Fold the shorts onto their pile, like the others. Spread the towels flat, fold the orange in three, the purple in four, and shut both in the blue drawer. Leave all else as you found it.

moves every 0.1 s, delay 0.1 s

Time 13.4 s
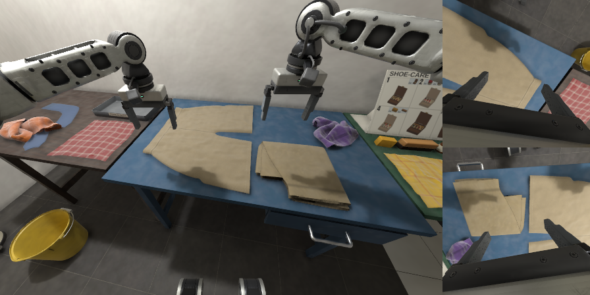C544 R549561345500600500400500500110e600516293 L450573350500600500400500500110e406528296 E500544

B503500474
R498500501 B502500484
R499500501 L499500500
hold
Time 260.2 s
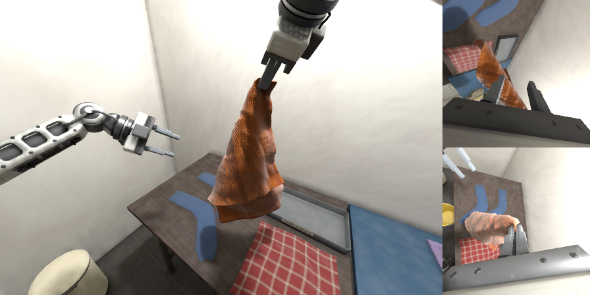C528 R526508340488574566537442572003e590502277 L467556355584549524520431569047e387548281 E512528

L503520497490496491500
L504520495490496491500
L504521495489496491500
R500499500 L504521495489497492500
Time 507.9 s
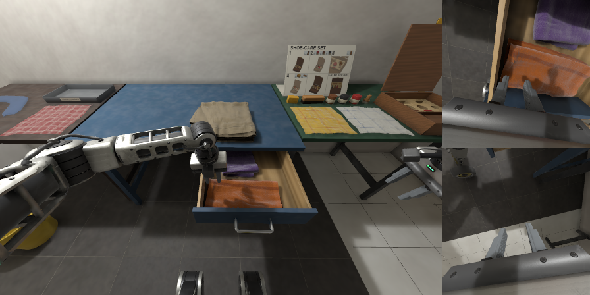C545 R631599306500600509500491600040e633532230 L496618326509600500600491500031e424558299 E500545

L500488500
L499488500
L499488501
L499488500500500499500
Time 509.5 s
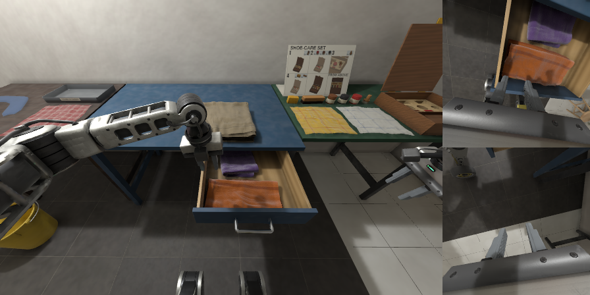C545 R631599306500600509500491600040e633532230 L493599326514599500599486500034e419551299 E500545

hold
L501500498500502500500
L503500495501504500500
L505501491502507500500
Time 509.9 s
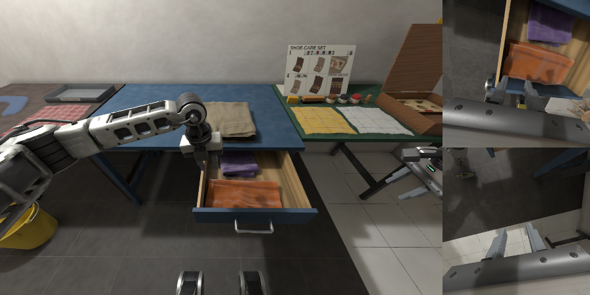C545 R631599306500600509500491600040e633532230 L494599325514599500599486497034e419551299 E500545

L507501489503510500500
L509502487504512501500
L510502485504513501500
L510502484504513501500
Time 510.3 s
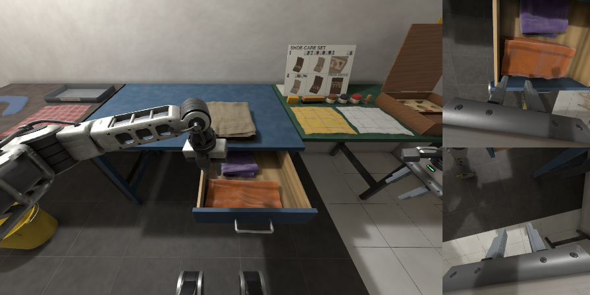C545 R631599306500600509500491600040e633532230 L497600319513599503597488480034e421551300 E500545

L510502485504513501500
L511503485504513502500
L511503486504513502503
L511504485504514502500
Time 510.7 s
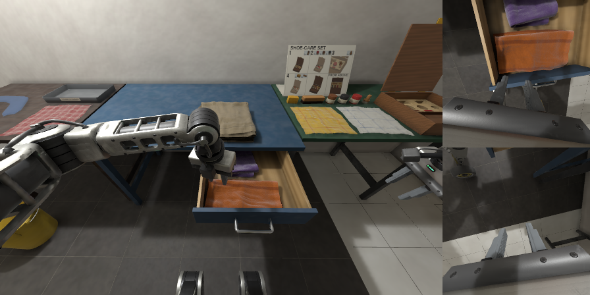C545 R631599306500600509500491600040e633532230 L502601313512599507592492461035e424552301 E500545

L510504486504514502500
L511505486504513502500
L511505486504513502500
L511505486504513502500
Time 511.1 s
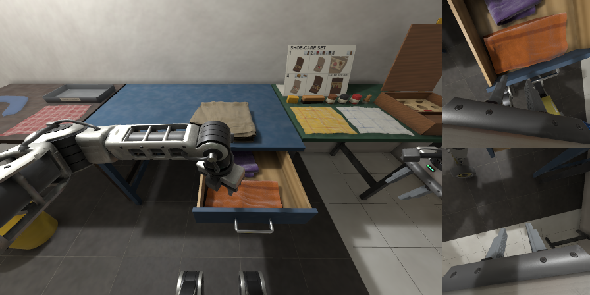C545 R631599306500600509500491600040e633532230 L507603307510599511582498443037e429552302 E500545

L511504487504513502500
L511505487504513503500
L512505486504514503500
L512506486504514503500
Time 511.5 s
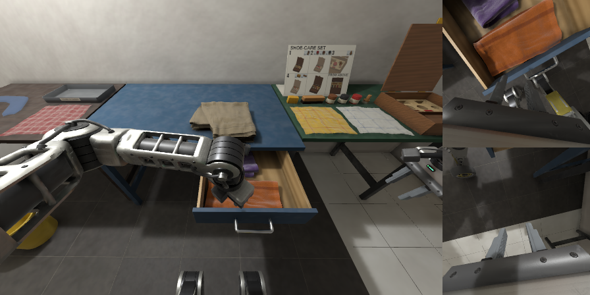C545 R631599306500600509500491600040e633532230 L512605301509598515569505427037e436552304 E500545

L512506487504514504500
L514506486505515505500
L515506485505516505500
L516507485505517505500
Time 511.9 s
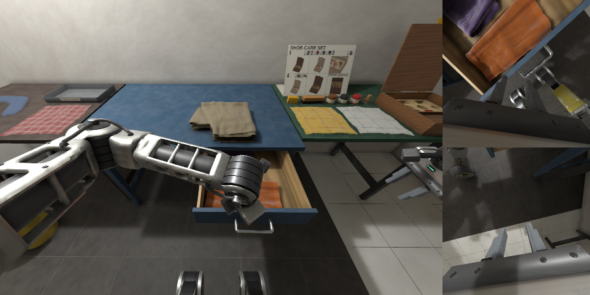C545 R631599306500600509500491600040e633532230 L518608295506598520550515414037e445552305 E500545

L516508485505517506500
L516509485505517506500
L515510486505516506500
L514510487504515506500
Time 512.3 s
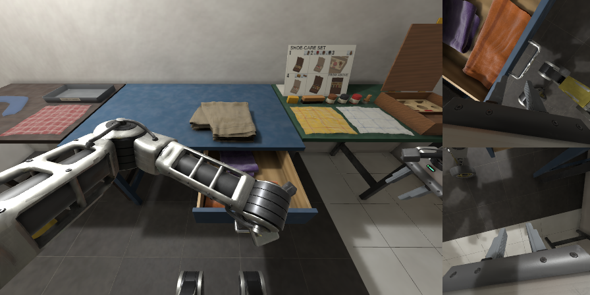C545 R631599306500600509500491600040e633532230 L524612288503596527525525406037e458551304 E500545

L514511488504514506500
L512511490504512505500
L510512491503510504500
L507513493502507503500
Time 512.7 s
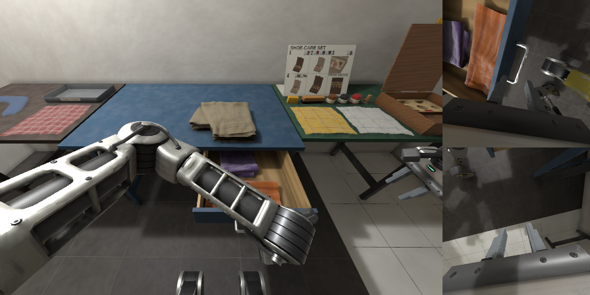C545 R631599306500600509500491600040e633532230 L530617284501595532505531405037e468552302 E500545

L505514495501505502500
L503516499500503501500
L501518502
L500519505
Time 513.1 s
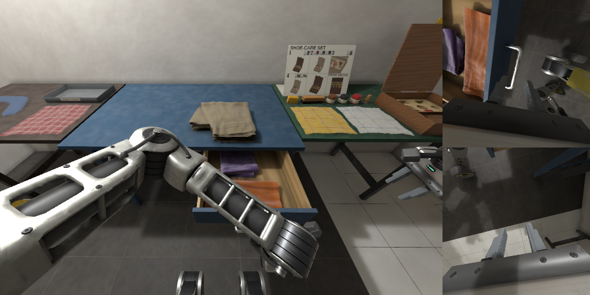C545 R631599306500600509500491600040e633532230 L531623283500595532500532405037e470555300 E500545

L500518506
L500514506
L500510505
L500506503
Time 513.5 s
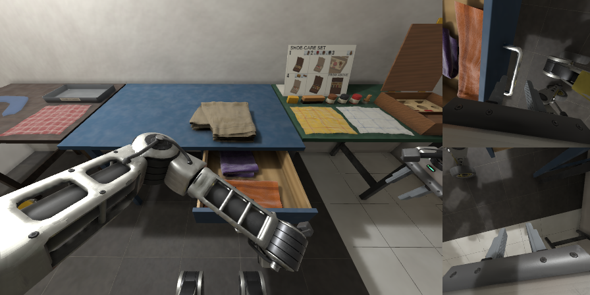C545 R631599306500600509500491600040e633532230 L531630286500595532500532405037e470557300 E500545

hold
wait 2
L500501500
L500504501
L500507502
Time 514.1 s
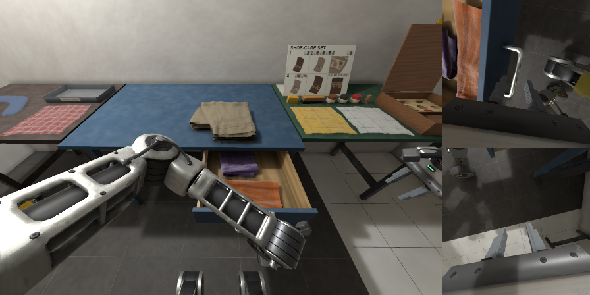C545 R631599306500600509500491600040e633532230 L531631286500595532500532405037e469558300 E500545

L500509503
L500511504
L500513504
L500514504
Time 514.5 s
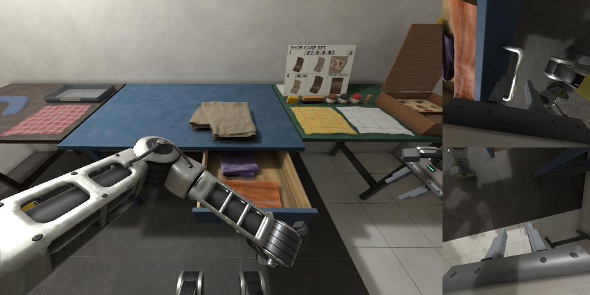C545 R631599306500600509500491600040e633532230 L531634287500595532500532405037e469559299 E500545

L500514504500500500495
L500513505
L500513505
L500509503
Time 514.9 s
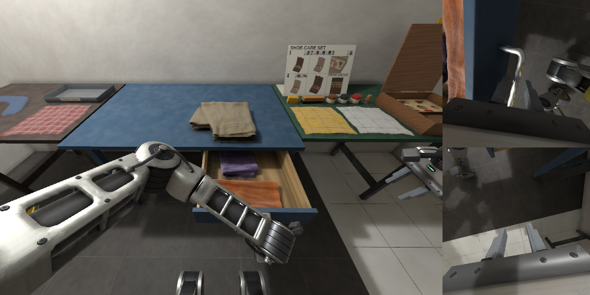C545 R631599306500600509500491600040e633532230 L531641290500595532500532405032e469562298 E500545

hold
hold
L500499500500500500483
hold
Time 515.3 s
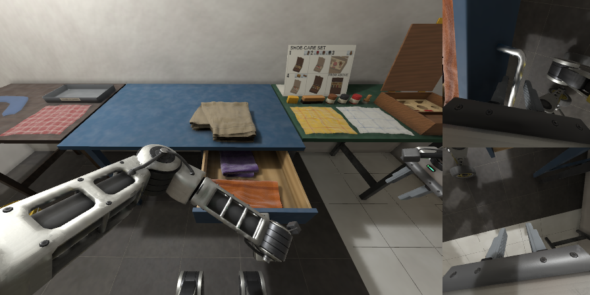C545 R631599306500600509500491600040e633532230 L531643290500595532500532405032e469563297 E500545

L500500500
hold
L500501499500500500485
hold
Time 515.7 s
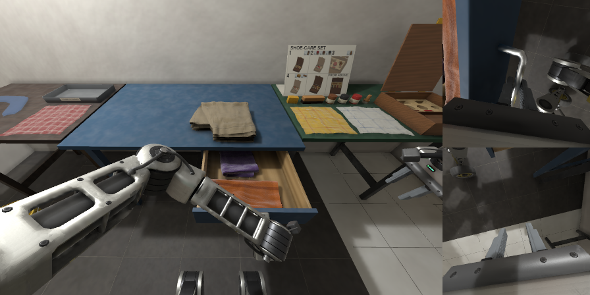C545 R631599306500600509500491600040e633532230 L531642290500595533500533405015e469562297 E500545

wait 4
L500501500
L500501503501500500500
L500501508502500500500
L500501514503500500500
L500501521505500500500
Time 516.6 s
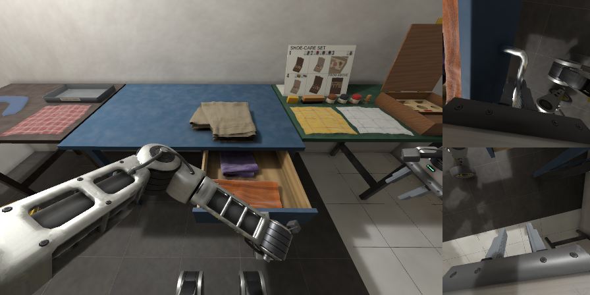C545 R631599306500600509500491600040e633532231 L531642291500594533501533406012e469562298 E500545

L500501526506500500500
L500501526506500500500
L500501526506500500500
L500501526505500500500
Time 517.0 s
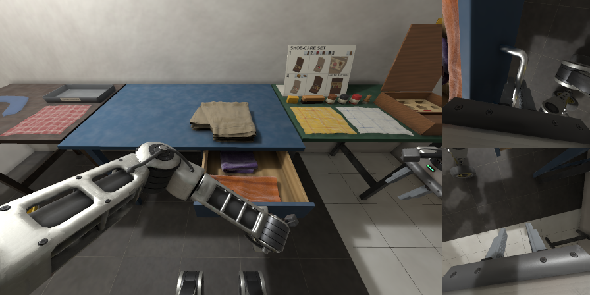C545 R631599306500600509500491600040e633532231 L531642297500593537501537407012e469561298 E500545

L500501526505500500500
L500501526505500500500
L500501526506500500500
L500501526506500500500
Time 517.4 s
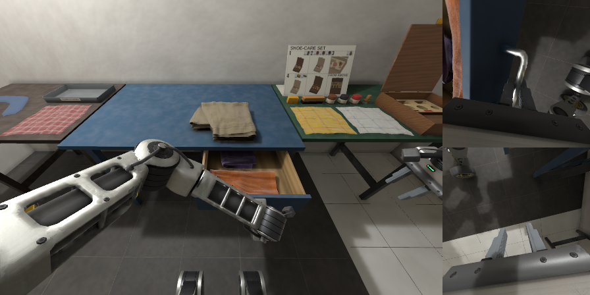C545 R631599306500600509500491600040e633532231 L531642306500591542501542409012e469560299 E500545

L500501526505501500500
L500501526504501500500
L500501525505500500500
L500501525505500500500
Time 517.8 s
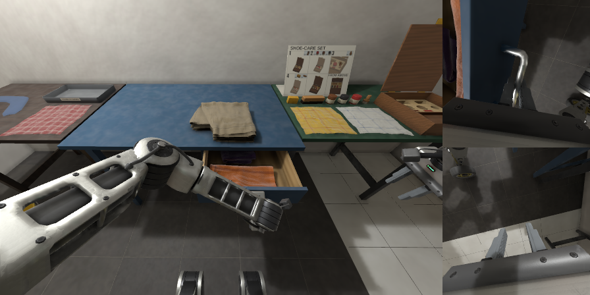C545 R631599306500600509500491600040e633532231 L531642314500589546500546411012e469559299 E500545

L500501525504500500500
L500501525504500500500
L500501525504500500500
L500501525505500500500
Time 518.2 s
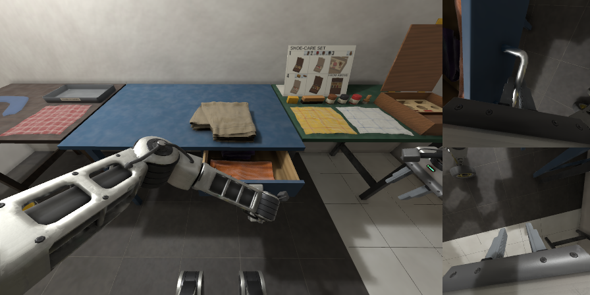C545 R631599306500600509500491600040e633532231 L531642320500587549501549413012e469559300 E500545

L500501525
L500501524504501500500
L500501524504501500500
L500501525504500500500
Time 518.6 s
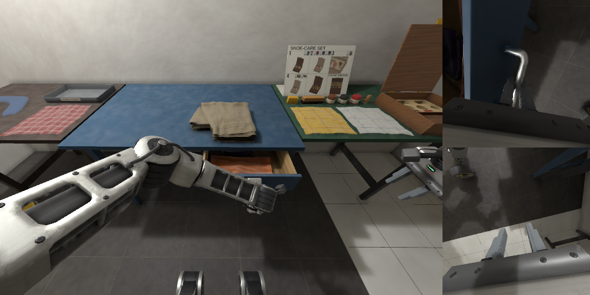C545 R631599306500600509500491600040e633532231 L531642328500585552500552415012e469559299 E500545

L500501525504500500500
L500501524504500500500
L500501523504501500500
L499501523504501500500
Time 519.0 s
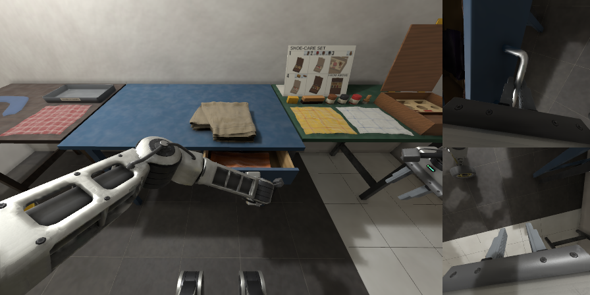C545 R631599306500600509500491600040e633532231 L531642335500583556501556417012e470559299 E500545

L499501524504500500500
L499501524
L499501524503500500500
L499501523504500500500
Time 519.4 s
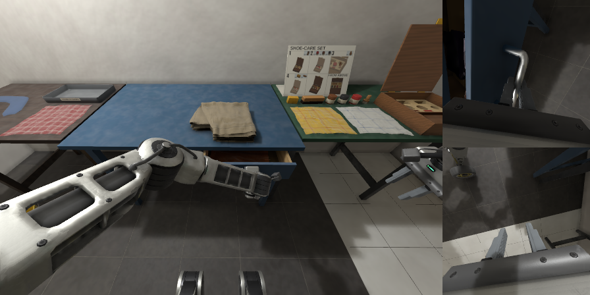C545 R631599306500600509500491600040e633532231 L531642344500581558500558419012e472559298 E500545

L499501523504500500500
L499501522
L499501520503501500500
L499501516
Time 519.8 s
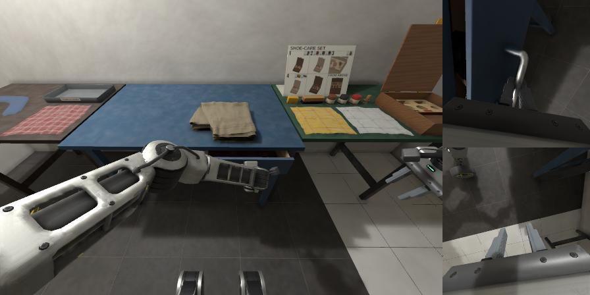C545 R631599306500600509500491600040e633532231 L531642351500579561500561421012e474560297 E500545

L499501513
hold
hold
hold
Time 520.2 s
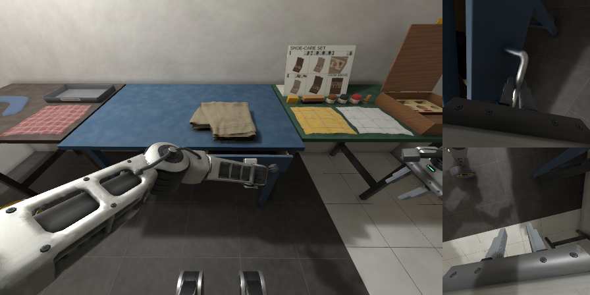C545 R631599306500600509500491600040e633532231 L531642353500579562500562421012e474560297 E500545

L499501507
L499501508502500500500
L499501509
L499501510
L499501511
